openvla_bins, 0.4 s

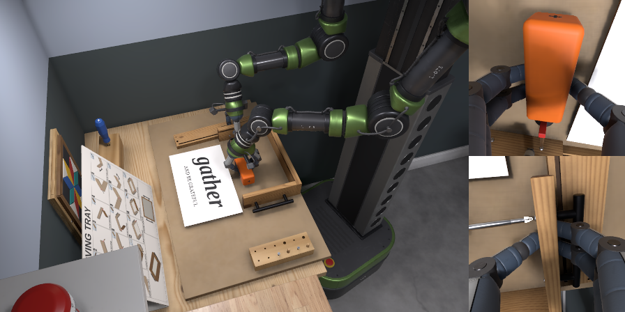R -1 -99 1434, -1 58 82, -29 -78 55, 9, tips 0 -13 144, 12 13 145, -12 13 145. L 31 34 1331, 9 52 85, -95 30 -8, 35, tips 0 28 145, 12 -25 145, -12 -25 145. Base. Camera 1951, -3 -64 -77

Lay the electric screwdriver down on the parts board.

128 128 128 128 128 128 0 128 112 138 128 146 140 128 147 141 133 124 94 128 128 128 41 128 128 128 128 128 128 128 128 128 128 128 128
